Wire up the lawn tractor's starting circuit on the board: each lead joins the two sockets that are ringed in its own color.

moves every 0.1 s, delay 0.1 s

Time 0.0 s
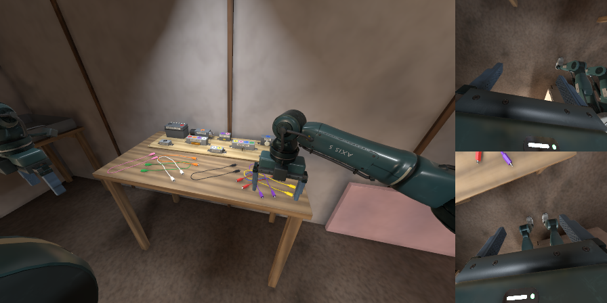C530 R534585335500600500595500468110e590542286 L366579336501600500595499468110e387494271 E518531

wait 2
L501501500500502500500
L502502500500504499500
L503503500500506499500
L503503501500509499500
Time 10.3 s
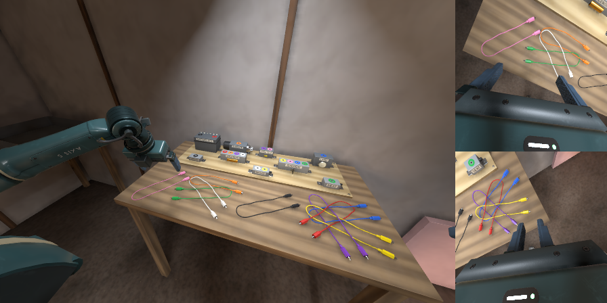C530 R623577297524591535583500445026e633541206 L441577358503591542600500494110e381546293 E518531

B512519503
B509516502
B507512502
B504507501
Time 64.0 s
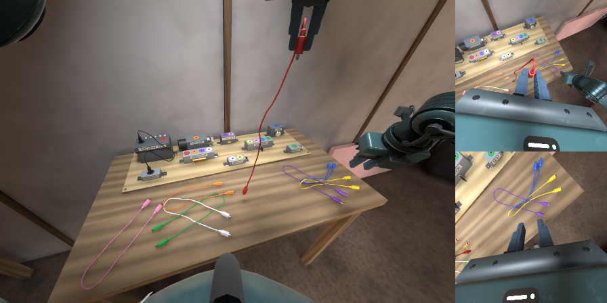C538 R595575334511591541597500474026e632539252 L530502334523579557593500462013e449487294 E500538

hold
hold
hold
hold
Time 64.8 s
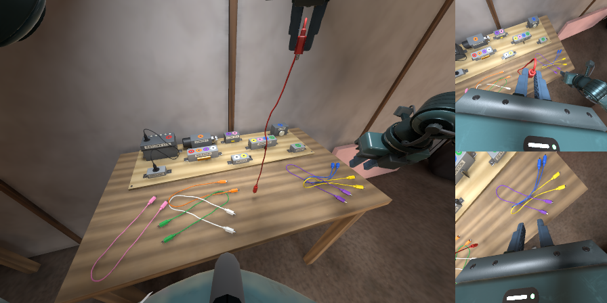C538 R595575334511591541597500474026e632539252 L530502334523579557593500462013e449487294 E500538

hold
hold
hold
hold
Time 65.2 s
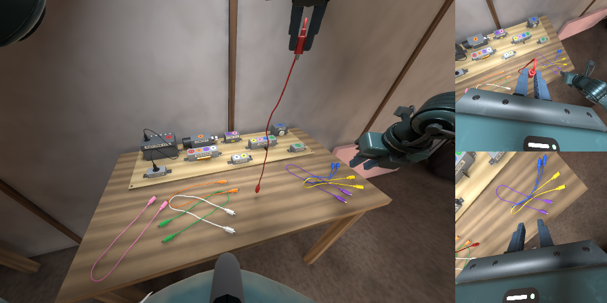C538 R595575334511591541597500474026e632539252 L530502334523579557593500462013e449487294 E500538

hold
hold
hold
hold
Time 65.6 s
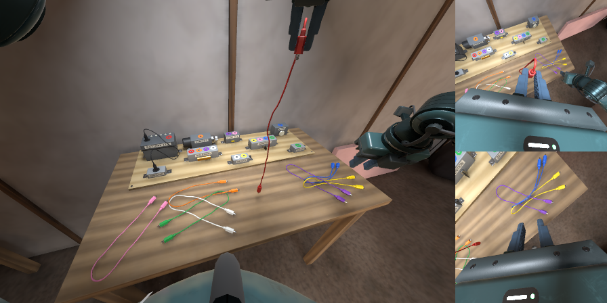C538 R595575334511591541597500474026e632539252 L530502334523579557593500462013e449487294 E500538

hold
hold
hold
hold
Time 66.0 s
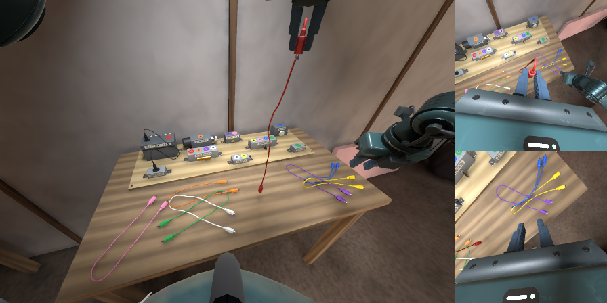C538 R595575334511591541597500474026e632539252 L530502334523579557593500462013e449487294 E500538

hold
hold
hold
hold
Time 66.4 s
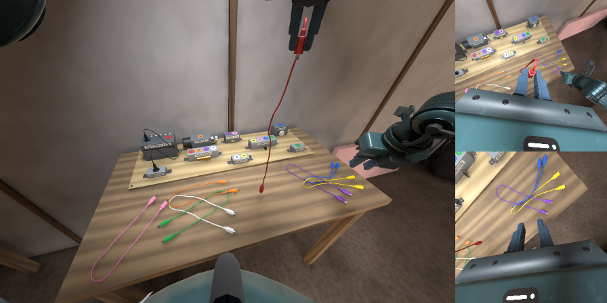C538 R595575334511591541597500474026e632539252 L530502334523579557593500462013e449487294 E500538

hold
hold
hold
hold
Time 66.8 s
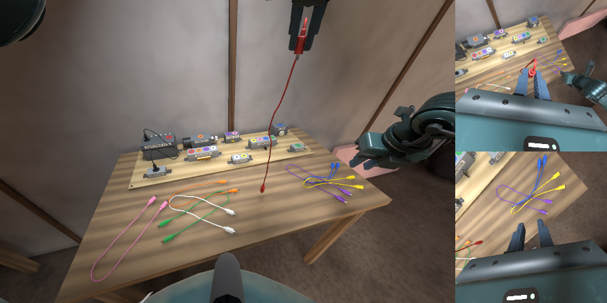C538 R595575334511591541597500474026e632539252 L530502334523579557593500462013e449487294 E500538

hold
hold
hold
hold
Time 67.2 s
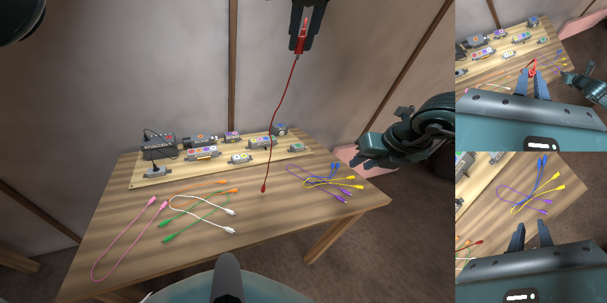C538 R595575334511591541597500474026e632539252 L530502334523579557593500462013e449487294 E500538

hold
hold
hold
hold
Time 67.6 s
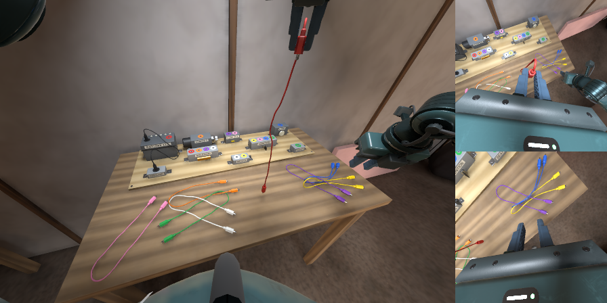C538 R595575334511591541597500474026e632539252 L530502334523579557593500462013e449487294 E500538

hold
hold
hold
L487504497500499500500
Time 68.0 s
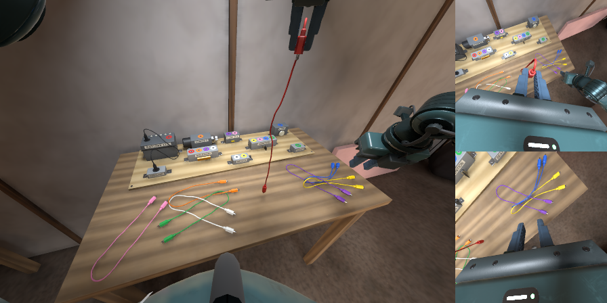C538 R595575334511591541597500474026e632539252 L530502334523579557593500462013e449487294 E500538

L473508493500498500500
L460512491500498500500
L453515489500497500500
L450516488499497500500
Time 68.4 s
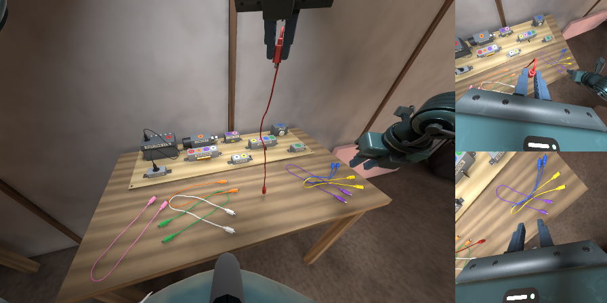C538 R595575334511591541597500474026e632539252 L518506331522578558594500465013e438488295 E500538

L449517487499497500500
L450519488499496500500
L452523490500496501500
L457530494500497501500
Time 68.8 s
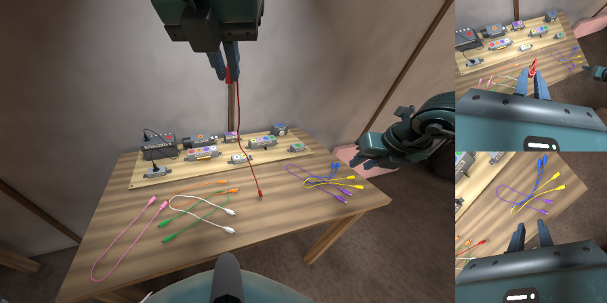C538 R595575334511591541597500474026e632539252 L499512326520578559595499469013e417493294 E500538

L463538497500497500500
L473545502499497500500e472522496
L481549506499496500500e480521499
L487551511500496500500
